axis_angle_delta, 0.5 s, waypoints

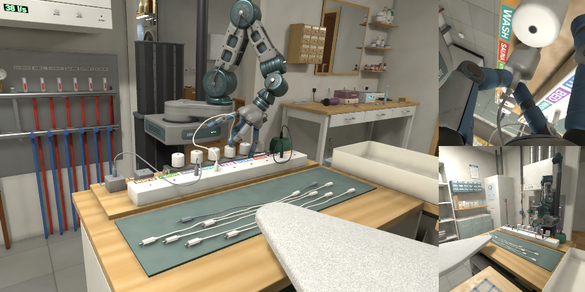R 321 83 896, -28 -52 -81, 88 -48 0, 6, tips 0 -12 155, 97 0 156, 0 13 156, -98 0 156. Base. Camera 1179 -541 1180, -80 53 -28, 54 84 4

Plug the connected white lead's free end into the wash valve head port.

position: 0.1 0.0 -0.1; rotation: 0.42 0.74 0.52 0.6; gripper: 1.2; thumb: 0.0 -0.3 0.0; index: 0.1 0.0 0.0; middle: 0.0 0.2 0.0; ring: 0.0 0.0 0.0
base: 0.0 0.0 0.0
